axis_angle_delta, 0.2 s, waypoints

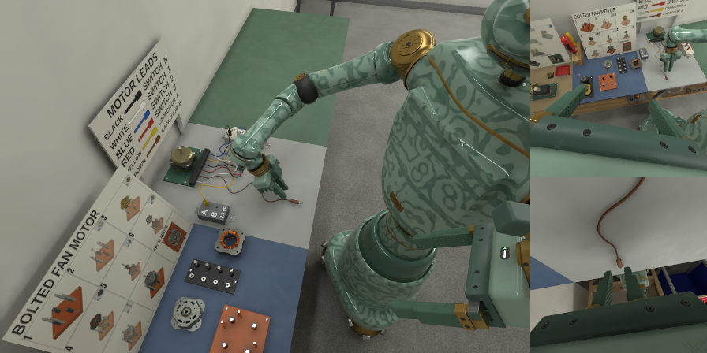R 417 -184 60, -49 28 -82, -49 -87 -1, 21. L 392 245 479, 55 -40 -73, -75 -62 -22, 110. Base. Camera 614 317 883, -15 -57 -81, -96 29 -2

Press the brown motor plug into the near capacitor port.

right position: -0.5 0.1 -1.1; rotation: 0.37 0.92 -0.14 7.2; gripper: 2.2
left position: 0.0 0.0 0.0
